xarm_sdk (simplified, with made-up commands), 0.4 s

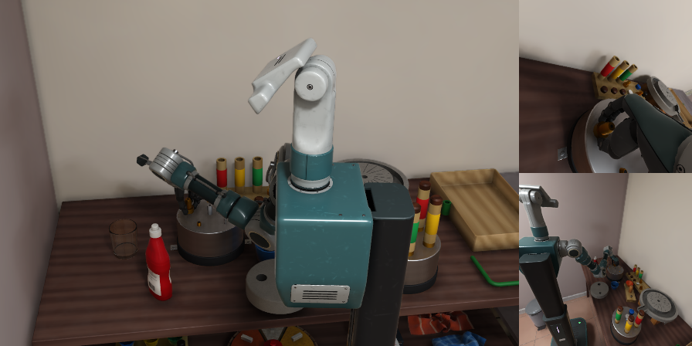R 360 -592 949, 1 0 -100, -51 -86 0, 23, tips 9 25 124, 24 62 125, 7 64 126, -10 42 56, -22 42 51. Base. Camera 128 1001 2010, 1 -86 -51, -100 -2 1
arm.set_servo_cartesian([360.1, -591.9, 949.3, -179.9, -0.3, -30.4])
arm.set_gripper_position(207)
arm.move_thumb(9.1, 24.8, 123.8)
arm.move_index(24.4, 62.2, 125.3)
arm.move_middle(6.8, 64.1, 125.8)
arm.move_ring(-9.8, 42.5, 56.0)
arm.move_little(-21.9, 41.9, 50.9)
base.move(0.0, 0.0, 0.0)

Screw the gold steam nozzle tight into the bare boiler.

arm.set_servo_cartesian([358.3, -591.4, 948.8, -180.0, 0.1, -30.0])
arm.set_gripper_position(246)
arm.move_thumb(12.6, 22.1, 124.1)
arm.move_index(24.8, 66.2, 125.5)
arm.move_middle(6.6, 65.7, 125.1)
arm.move_ring(-9.9, 42.7, 55.9)
arm.move_little(-21.2, 41.1, 51.7)
